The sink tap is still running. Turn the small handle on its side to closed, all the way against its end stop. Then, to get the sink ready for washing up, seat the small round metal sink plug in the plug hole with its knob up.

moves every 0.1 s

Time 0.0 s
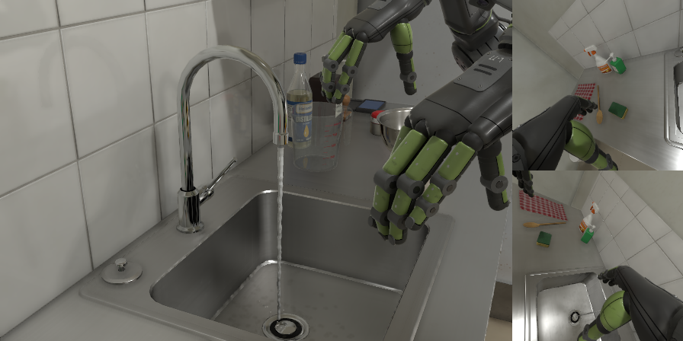C523 R538556445500600499405500468096t515488623i521606624m504606625r487607622l472604602e598553501 L535561360501600500595499532096t515512623i521394624m504394625r487393622l472396602e590524298

R501499499 L502499499
Re504497500
Re515488500
R502498499e523481499
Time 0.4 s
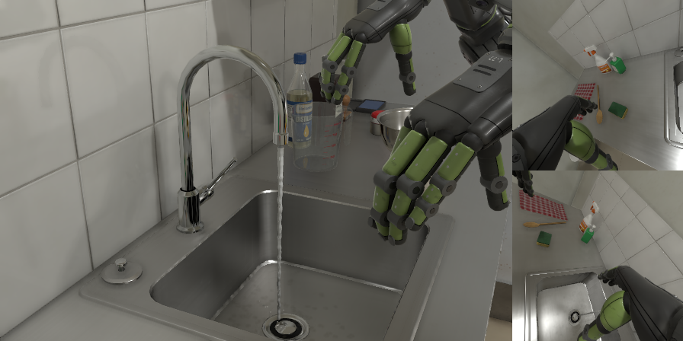C523 R538556445500600499405500469096t515488623i521606624m504606625r487607622l472604602e601551501 L535561360501600500595499532096t515512623i521394624m504394625r487393622l472396602e590524298

Re526478497
Re526477495
Re526476493
Re524476491
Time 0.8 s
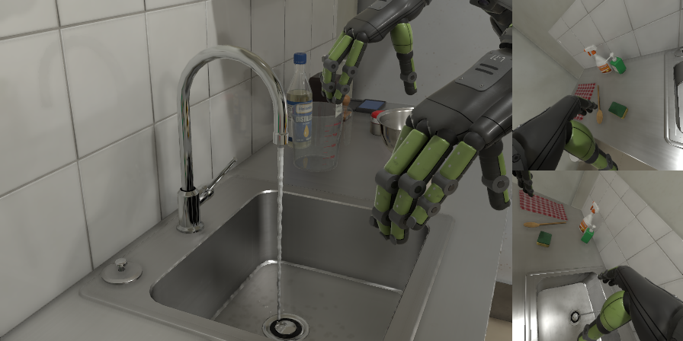C523 R538556445500600500405500469096t515488623i521606624m504606625r487607622l472604602e612540499 L536561360501600500595499532096t515512623i521394624m504394625r487393622l472396602e590524298

hold
Re506496498
hold
hold
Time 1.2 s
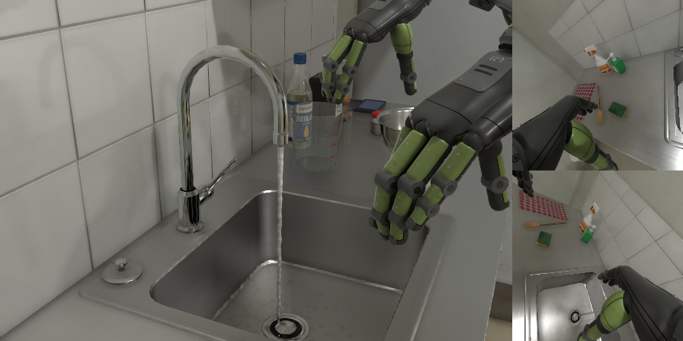C523 R538556445500600499405499469096t515488623i521606624m504606625r487607622l472604602e616536497 L536561360501600500595499532096t515512623i521394624m504394625r487393622l472396602e590524298

hold
R502506507500501502500 L501499499
R502514516499503503500
R503523525499504505500
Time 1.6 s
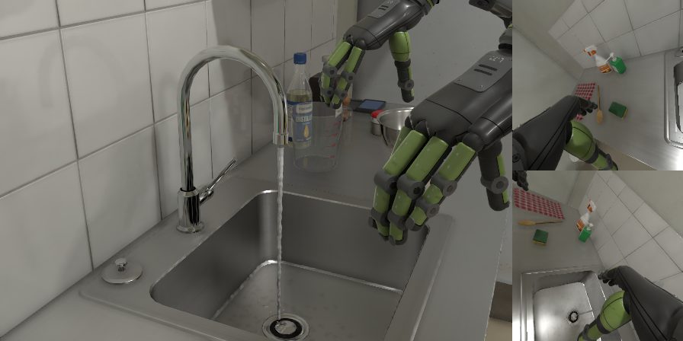C523 R538560450496600498404496472096t515488623i521606624m504606625r487607622l472604602e618540499 L535561360501600500595499532096t515512623i521394624m504394625r487393622l472396602e590524298

R503529531499505506500e532526507
R502533535499506507500e540522502
R501535537499507508500
R500536537499507508500
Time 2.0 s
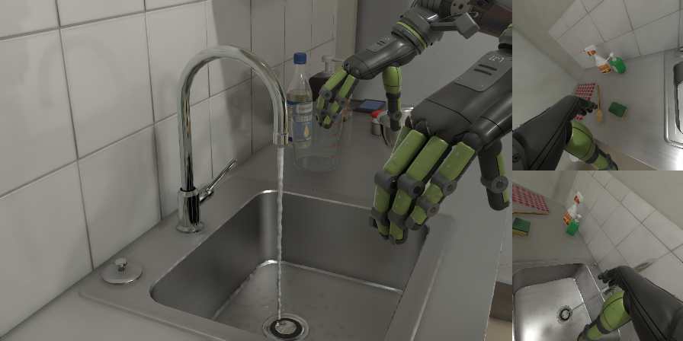C523 R538575466485599497403485481096t515488623i521606624m504606625r487607622l472604602e633551500 L536561360501600500595499532096t515512623i521394624m504394625r487393622l472396602e590525298

R498537536499506508500
R494538535499506507500
R489539533499507507500
R482538530500507507500
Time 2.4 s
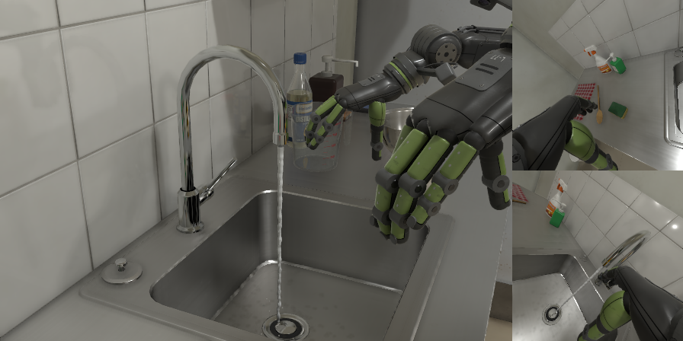C523 R534592481474596496404473491096t515488623i521606624m504606625r487607622l472604602e643558499 L536561360501600500595499532096t515512623i521394624m504394625r487393622l472396602e590524298

R477536526500506507500
R470534522500505507500
R464531518500504506500
R461525515501503504500
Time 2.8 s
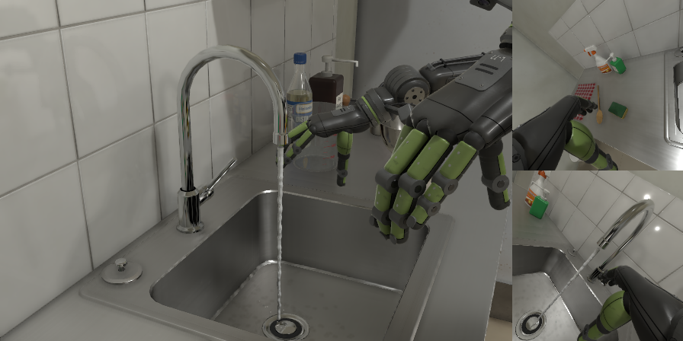C523 R520606491465594498406465497096t515488623i521606624m504606625r487607622l472604602e636561502 L536561360501600500595499532096t515512623i521394624m504394625r487393622l472396602e590524298

R462519514501503503500
R467511513e468509506
R473504512500501501500e474509504
R478499509
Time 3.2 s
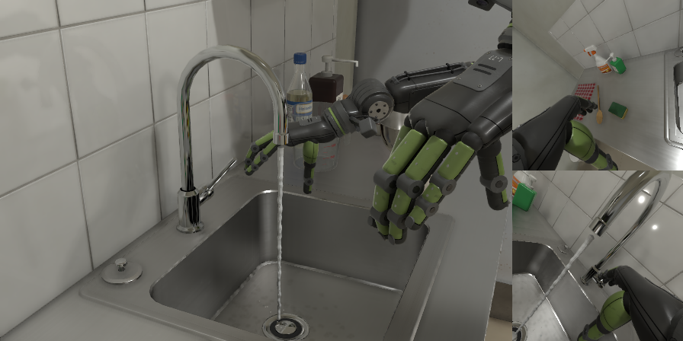C523 R506611497463593499407463499096t515488623i521606624m504606625r487607622l472604602e622565504 L535561360501600500595499532096t515512623i521394624m504394625r487393622l472396602e590524298

R482497508
R484496507
R485495507
R483494508r500506498
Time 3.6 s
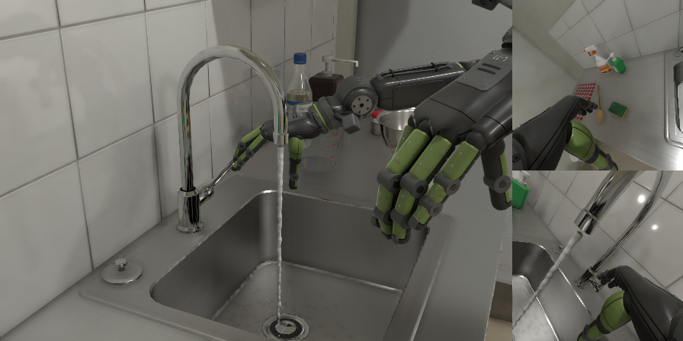C523 R500610500463593499407463498096t515488623i521606624m508597626r486602623l472604602e615566505 L536560360501600500595499532096t515512623i521394624m504394625r487393622l472396602e590524298

R480496509m497508499r501507498
R478497510m494513498r502508498
R480498511m493511498r501504499
R486497506m497503499r500499500
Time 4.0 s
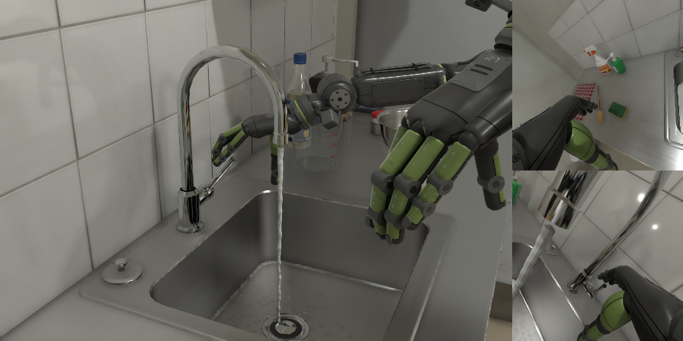C523 R491609504463593499407463499096t515488623i521606624m502609625r488610621l472604602e608567505 L535561361501600500595499532096t515512623i521394624m504394625r487393622l472396602e589524298

R491495503m501498500
R494494502
R495495502
R494498503 L501499499
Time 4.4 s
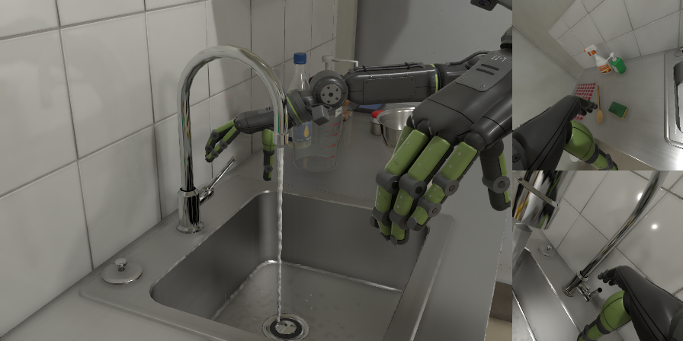C523 R488608506463593499407463499096t515488623i521606624m504607625r488608621l472604602e604568504 L536561360501600500595499532096t515512623i521394624m504394625r487393622l472396602e590524298

R493499502
hold
R500498500
hold
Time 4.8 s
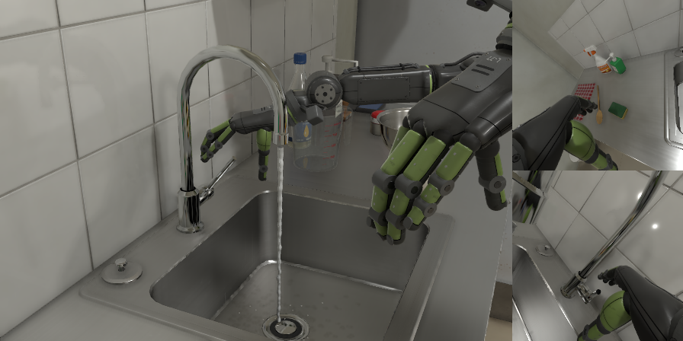C523 R486608507463593499407463499096t515488623i521606624m504607625r488608621l472604602e602568504 L535561360501600500595499532096t515512623i521394624m504394625r487393622l472396602e590524298

hold
hold
hold
R502498498
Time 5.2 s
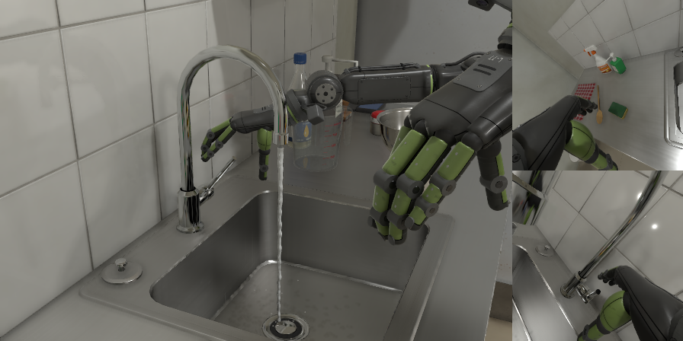C523 R486608507463593499407463499096t515488623i521606624m504607625r488608621l472604602e602568504 L535561360501600500595499532096t515512623i521394624m504394625r487393622l472396602e590524298

L502499499
hold
hold
R502498499
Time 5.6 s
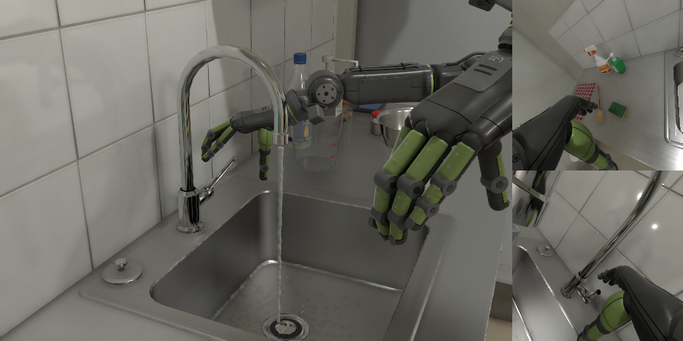C523 R487608506463593499407463499096t515488623i521606624m504607625r488608621l472604602e602568504 L536561360501600500595499532096t515512623i521394624m504394625r487393622l472396602e590524298

hold
R501498499t500510501i500490501m500488500r500488501l500492504
R500497498499501501500t500511501i500488501m500487500r500487501l500491505
R500496498498501502500t500514500i500487500m500487500r500488500
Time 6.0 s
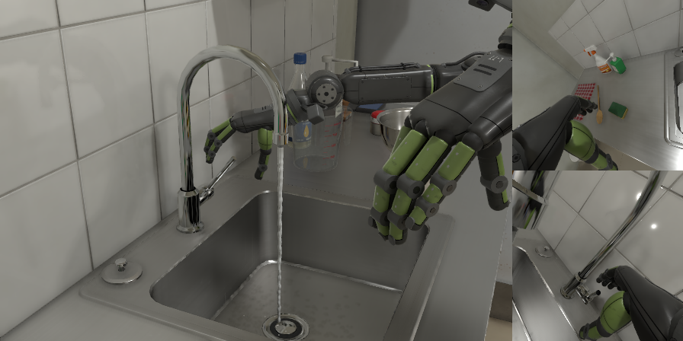C523 R486607506462592499408462500082t515498624i521594625m504595625r488596622l472597606e602568504 L535561360501600500595499532096t515512623i521394624m504394625r487393622l472396602e590524298

R499496497497501502500t500512500i500489500m500487500r500489500l501493503
R498496497496501503500t500513500i500488500m500488500r500489500l501491503
R498496496496501504500t500514500i500488500m500488500r500488500l500489502
R498495497496501504500t500512500i500488500m500488500r500488500l500487501
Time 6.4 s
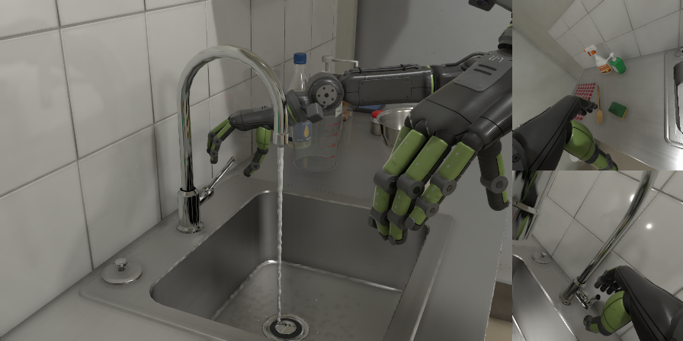C523 R485606505457590494410458503049t515515624i521579625m504580625r488581622l473584610e602568504 L535561360501600500595499532096t515512623i521394624m504394625r487393622l472396602e590524298

R498495497496501504500t500510500i500489500m500489500r500488500l500489500
R498496497497501503500t500502500i500495500m500496500r500495500l500491500
R499497497498501502500t500502500i500497500m500497500r500496500l500497500
R500497497498500502500t500502500l500497500
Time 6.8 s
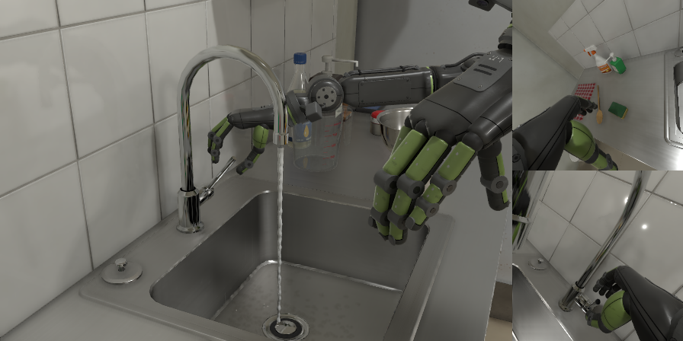C523 R483605504454588491411454507036t515520624i521571625m504572625r488572622l473574610e602569504 L536561360501600500595499532096t515512623i521394624m504394625r487393622l472396602e590524298

R501497497498500502500t500501500i500498500m500499500
Rt501510498i500494499m500497500
R501499499t500503500i500498500m500499500
Rt500509498i500495499m500497499r500496500l500497500
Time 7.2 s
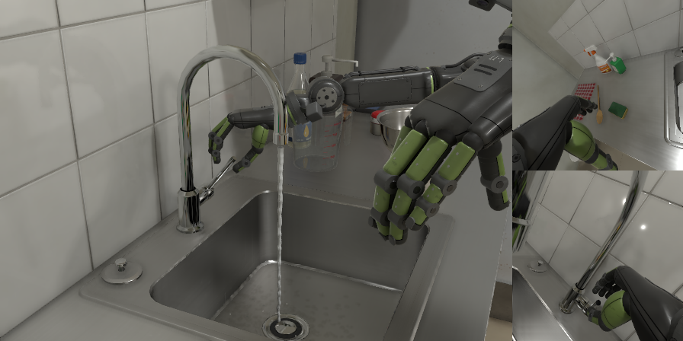C523 R483605504453587490412453507027t516526624i521567625m504569625r488571622l473572610e602569504 L536561360501600500595499532096t515512623i521394624m504394625r487393622l472396602e590524298

Rt499499500i500499500m500499500
Rt500509498i500495499m500497500
Rt500499501i500500501m500501501
Rt501508498i500496499m500498499r500497500l500497500
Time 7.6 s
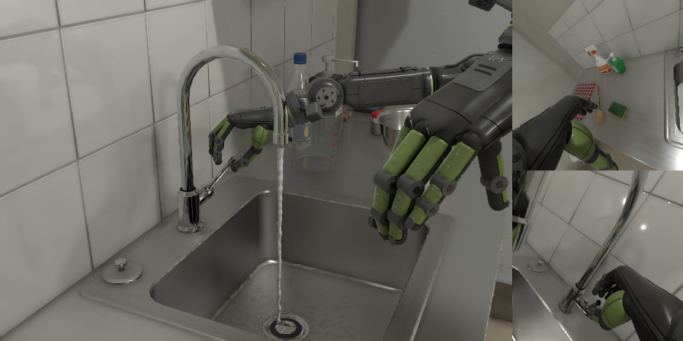C523 R483605504453588490412453507021t515530623i521564625m504568625r488567622l472570610e602569504 L536561360501600500595499532096t515512623i521394624m504394625r487393622l472396602e590524298

Rt500495502i500504501m500500501r500501500l500500499
Rr500501500
Rt499494502m500500501l500502500
Rt500498500i500501500
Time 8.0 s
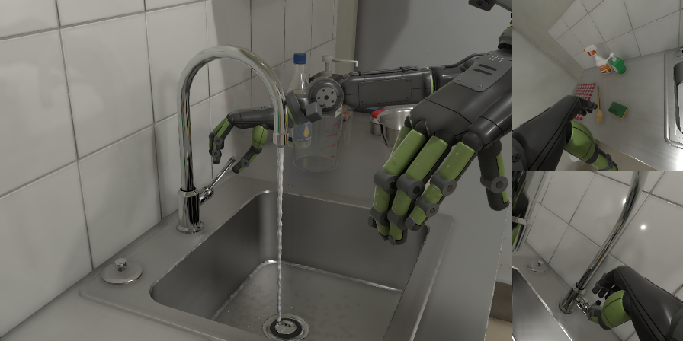C523 R483605504453587490412453507027t515525625i521567626m504567626r488568622l472570609e602569504 L535561360501600500595499532096t515512623i521394624m504394625r487393622l472396602e590524298

Rt500500499
R499495501
R496491503t500501500
R493489504
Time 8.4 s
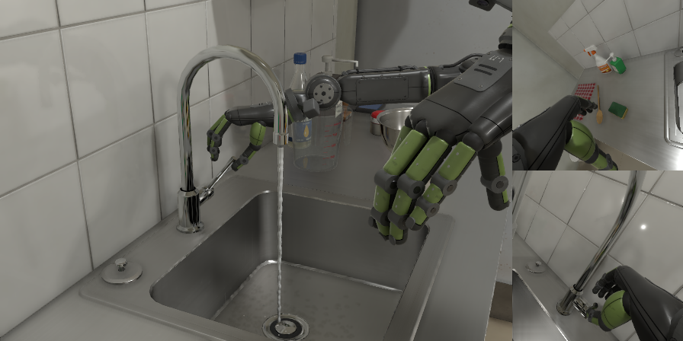C523 R482603505453588490412454507029t516523625i521567625m504567626r488568622l472570609e601569504 L536561360501600500595499532096t515512623i521394624m504394625r487393622l472396602e590524298

R491488504
R490487505t498507499
R488487506t497513498
R487487507t496520498
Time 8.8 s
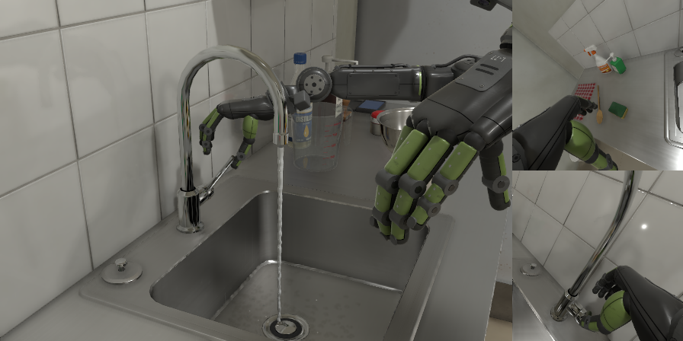C523 R478601507454588489411454507044t519508626i521567625m504567626r488568622l472570609e597570503 L536561360501600500595499532096t515512623i521394624m504394625r487393622l472396602e590524298

R486487507t495526497
R487489507t494530496
R487492506t493533495
R489494505t493535493
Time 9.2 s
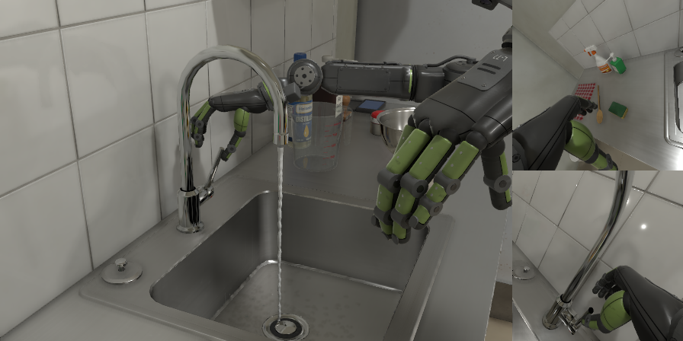C523 R474598509454588489411454507038t518514626i521567625m504567626r488568622l472570609e592570501 L536560360501600500595499532096t515512623i521394624m504394625r487393622l472396602e590524298

R489495504t493535492
R489496504t494534491
R490496504t495532491
R493495502t496529491
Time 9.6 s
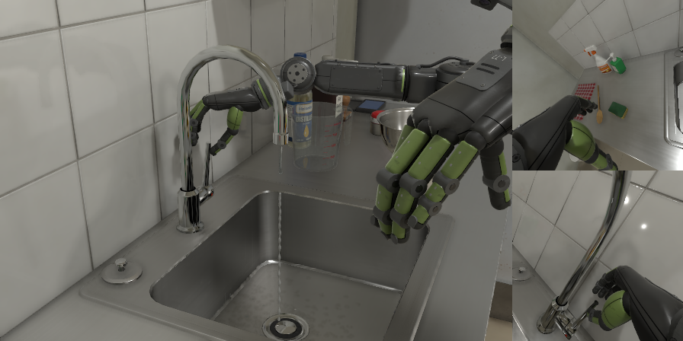C523 R471598511454588489411454507026t515526624i521567625m504567626r488568622l472570609e588570500 L536561360501600500595499532096t515512623i521394624m504394625r487393622l472396602e590524298

R495495501t497527491
R496495500
hold
hold
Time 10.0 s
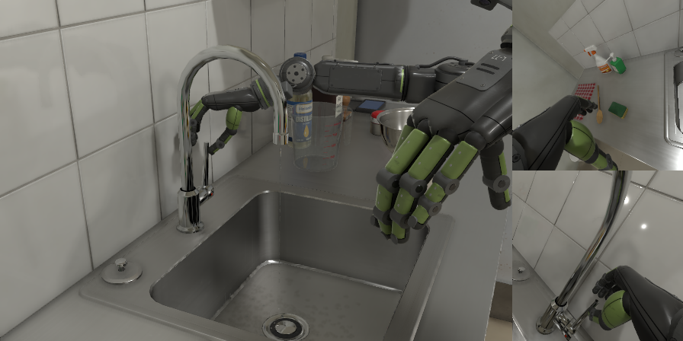C523 R471598511454588489411454507025t514527624i521567625m504567626r488568622l472570609e588570500 L536561360501600500595499532096t515512623i521394624m504394625r487393622l472396602e590524298

hold
hold
hold
hold
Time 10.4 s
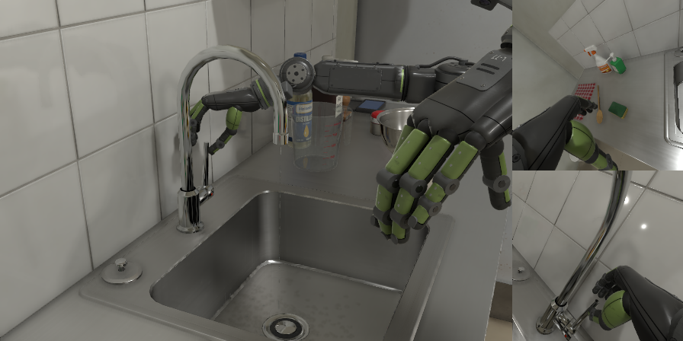C523 R471598511454588489411454507025t514527624i521567625m504567626r488568622l472570609e588570500 L536561360501600500595499532096t515512623i521394624m504394625r487393622l472396602e590524298

Rt498524492
hold
hold
R494495501
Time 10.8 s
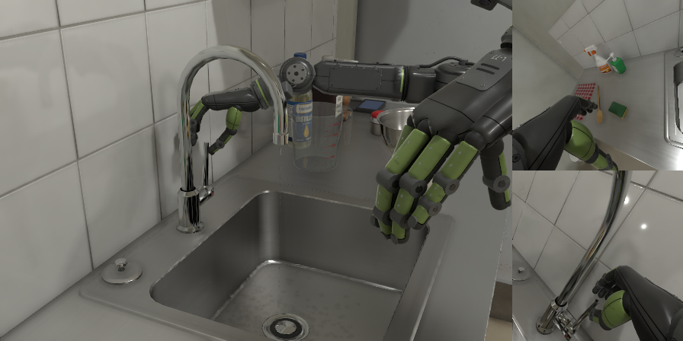C523 R471598511454588489411454507025t514527624i521567625m504567626r488568622l472570609e588570500 L536561360501600500595499532096t515512623i521394624m504394625r487393622l472396602e590524298

R492495502
R492495502
R493495502t498523492
R493495502
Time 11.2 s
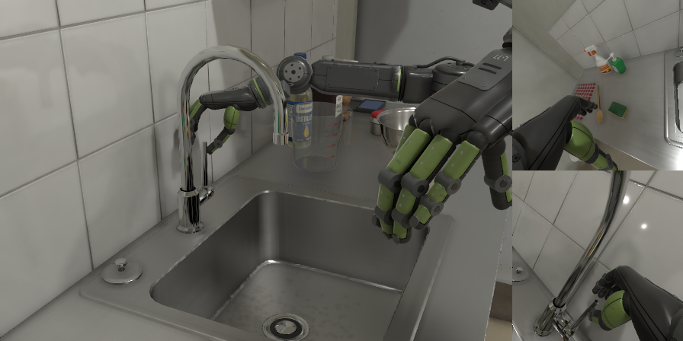C523 R470598512454588489411454507026t515526624i521567625m504567626r488568622l472570609e586571500 L536560360501600500595499532096t515512623i521394624m504394625r487393622l472396602e590524298

Rt498524492
hold
hold
R500493497t497526492
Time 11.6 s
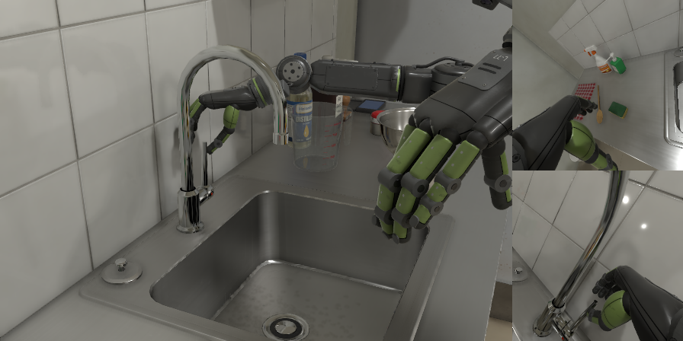C523 R470598512454588489411454507027t516525624i521567625m504567626r488568622l472570609e586571499 L536560360501600500595499532096t515512623i521394624m504394625r487393622l472396602e590524298

R505490495t496521493i500506500m500506499r500506500l500505500
R509486494t497516494i500507500m500507499r500507500l500507500
R513482492t500511496m500506500
R521481488501501502500t502506498
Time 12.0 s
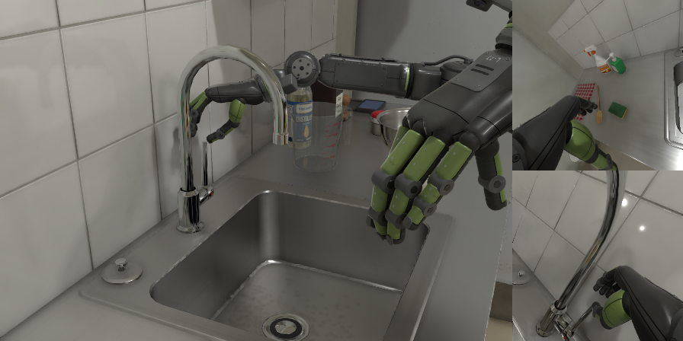C523 R474593509452587490412453507020t512539620i521574626m504574625r488574622l472577609e591570501 L535561360501600500595499532096t515512623i521394624m504394625r487393622l472396602e590524298

R530483487501501503500t502493502
R536478490501503506500t503483504e540499509
R537474494502505509500t502483504e542500507
R531477496502506510500e537499504
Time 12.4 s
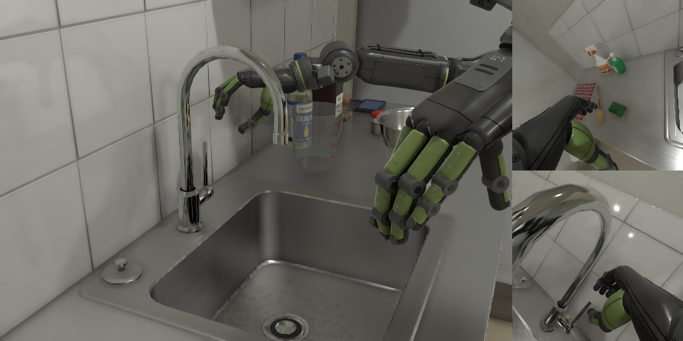C523 R488584506443582496418444511036t514523624i521574626m504574625r488575622l472577609e607569505 L536560360501600500595499532096t515512623i521394624m504394625r487393622l472396602e590524298

R522485496502505509500t501495501
R514493496502504507500
R510498496502503506500
R508506495502503506500t500499500
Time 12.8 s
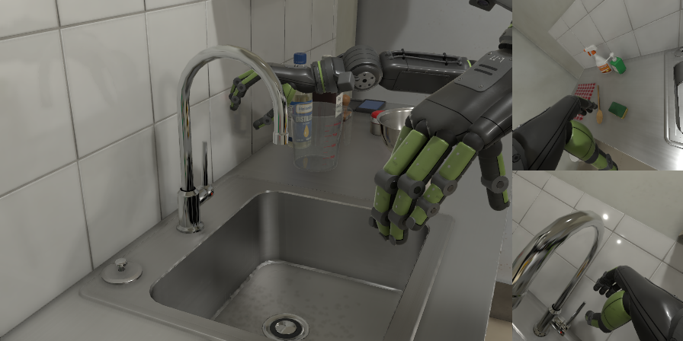C523 R493582505435576502425435514039t515520625i521574626m504574625r488575622l472577609e617570505 L536561360501600500595499532096t515512623i521394624m504394625r487393622l472396602e590524298

R506513493502504506500
R504525490502505507500
R500536486502505507500
R495543482502505505500
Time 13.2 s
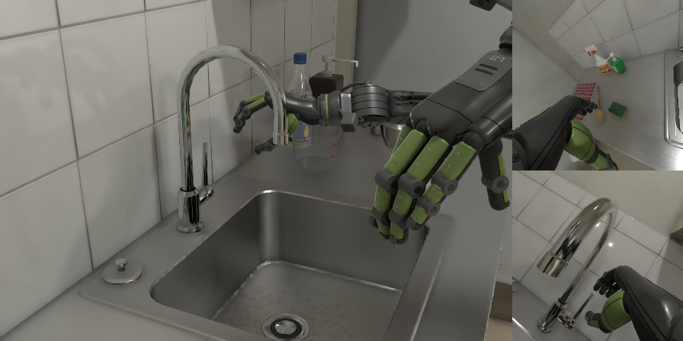C523 R494595501428569509433428517040t515519625i521574626m504574625r488575622l472577609e620583504 L536561360501600500595499532096t515512623i521394624m504394625r487393622l472396602e590524298

R490546478503505503500
R486542474502506501500e481540489
R485536472501505499500e476529490
R487524476501504498500e478512495
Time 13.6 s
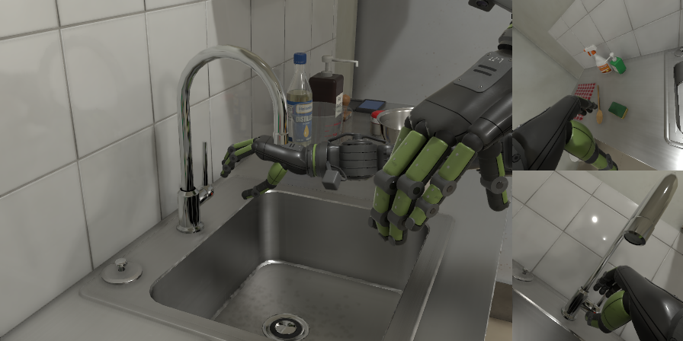C523 R487613490429569516434428521040t515519625i521574626m504574625r488575622l472577609e612600499 L535561360501600500595499532096t515512623i521394624m504394625r487393622l472396602e590524298

R489515482501503497500e478487503
R490512484500503496500e470453511
R485513476499503495500e451429508
R476514466498504493500
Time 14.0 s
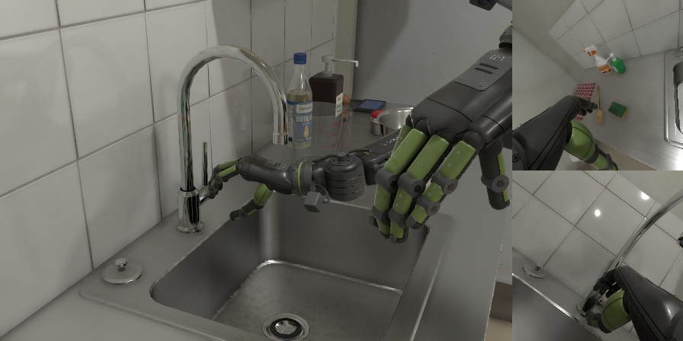C523 R481619481434573519431432524040t515519625i521574626m504574625r488575622l472577609e598584502 L536561360501600500595499532096t515512623i521394624m504394625r487393622l472396602e590524298

R468511460497505489500e426443479
R463507459496505486500e433460469
R461502458495504484500e442476464
R460497460495504483500e450486462
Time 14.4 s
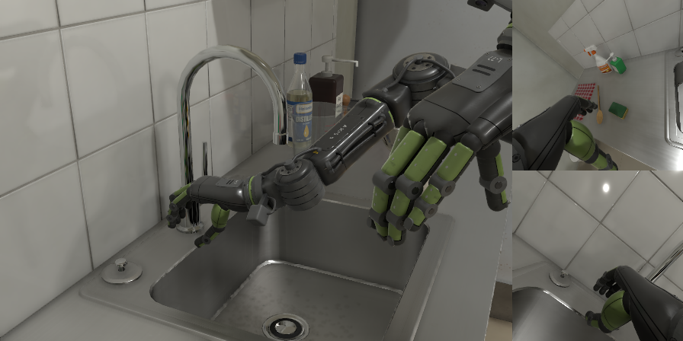C523 R465622465453586518420449534040t515519625i521574626m504574625r488575622l472577609e569565490 L535561360501600500595499532096t515512623i521394624m504394625r487393622l472396602e590524298

R460493465495503483500e455494460
R460493470495503484500
R463494478495502487500
R468495485496501491500
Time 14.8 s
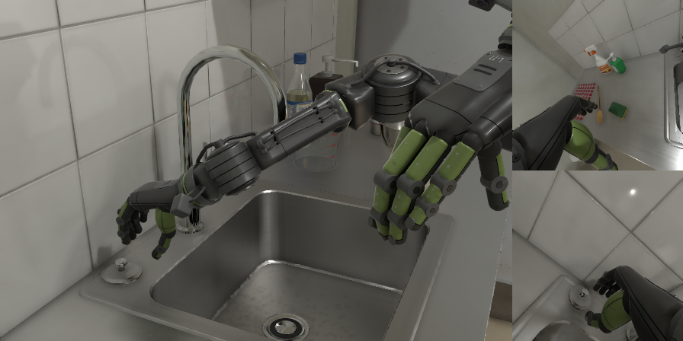C523 R448621453473596512413471540040t515519625i521574626m504574625r488575622l472577609e551562472 L535561360501600500595499532096t515512623i521394624m504394625r487393622l472396602e590524298

R477498495498501495500
R484498501499501498500
R493498503
R499498501
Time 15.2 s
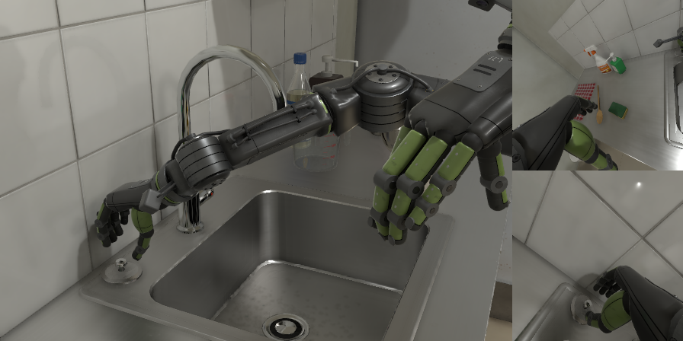C523 R442621453477597511412475541040t515519625i521574626m504574625r488575622l472577609e546563464 L535561360501600500595499532096t515512623i521394624m504394625r487393622l472396602e590524298

hold
hold
R499507502t500505500i500495500m500495500r500495500l500496500
R496515504t500505499i500497499m500499499l500495500
